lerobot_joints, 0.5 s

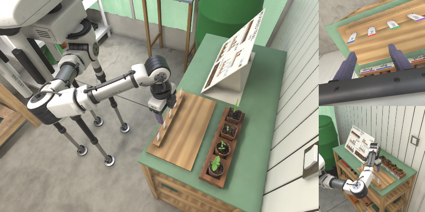R joints 79 99 -74 111 100 -98 45, 669 -179 171, 9 -2 -100, 21 98 0, 68. Torso joints 647. Base. Camera 798 -558 802, -21 53 -82, 95 31 -5
{"j1.pos": 79.4, "j2.pos": 98.7, "j3.pos": -73.8, "j4.pos": 110.5, "j5.pos": 100.4, "j6.pos": -98.0, "j7.pos": 45.4, "grip.pos": 62, "t1.pos": 646.6, "forward.pos": 0.0, "left.pos": 0.0, "turn_left.pos": 0.0}

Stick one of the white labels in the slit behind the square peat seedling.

{"j1.pos": 81.2, "j2.pos": 97.9, "j3.pos": -75.1, "j4.pos": 114.1, "j5.pos": 100.5, "j6.pos": -96.3, "j7.pos": 42.6, "grip.pos": 62, "t1.pos": 647.1, "forward.pos": -0.1, "left.pos": 0.1, "turn_left.pos": 0.0}
